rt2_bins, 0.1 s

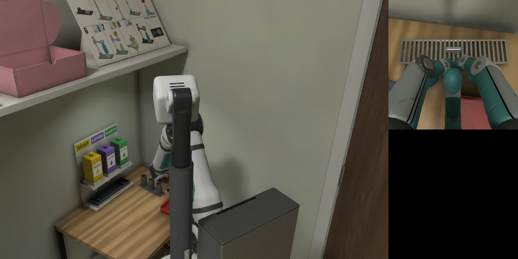R 603 -213 838, 39 -61 -69, -80 15 -58, 26, tips 0 -13 147, 12 -4 147, 17 23 147, 13 -18 108, -28 -9 147. Camera -601 530 1802, 74 -51 -43, -56 -83 2

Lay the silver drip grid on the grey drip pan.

0 134 118 124 128 128 128 213 128 128 128 128 128 128 128 128 128 128 128 126 128 128 128
